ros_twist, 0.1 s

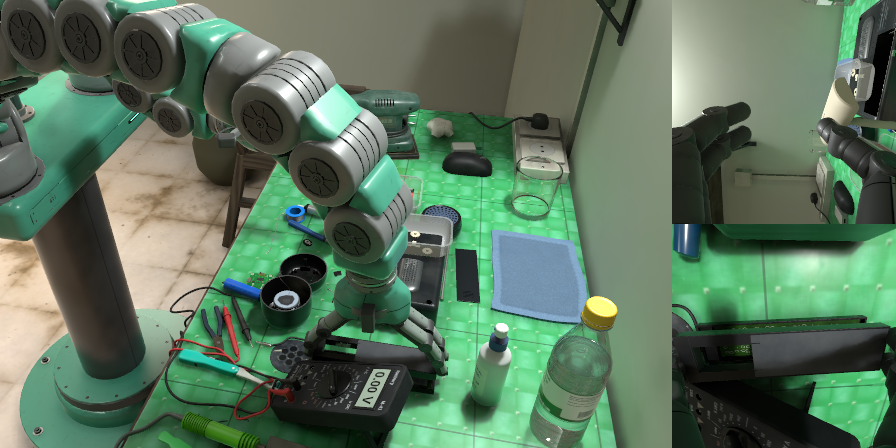R 761 -430 33, 6 4 -100, 100 2 6, 126, tips 0 -86 137, 12 88 137, -12 88 138. L 625 -165 203, 98 -21 -1, -1 0 -100, 57, tips 0 38 145, 12 -37 146, -12 -37 147. Camera 811 -950 657, -15 78 -61, 98 19 0

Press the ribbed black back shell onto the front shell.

right_twist: {linear: {x: 0.000, y: 0.002, z: -0.047}, angular: {x: 0.00, y: 0.00, z: 0.00}}
right_gripper: {position: 0.126}
right_thumb: {thumb_x: 0.000, thumb_y: 0.000, thumb_z: 0.000}
right_index: {index_x: 0.000, index_y: 0.000, index_z: 0.000}
right_middle: {middle_x: 0.000, middle_y: 0.000, middle_z: 0.000}
left_twist: {linear: {x: 0.000, y: 0.000, z: 0.000}, angular: {x: 0.00, y: 0.00, z: 0.00}}
left_gripper: {position: 0.058}
left_thumb: {thumb_x: 0.000, thumb_y: 0.000, thumb_z: 0.000}
left_index: {index_x: 0.000, index_y: 0.000, index_z: 0.000}
left_middle: {middle_x: 0.000, middle_y: 0.000, middle_z: 0.000}
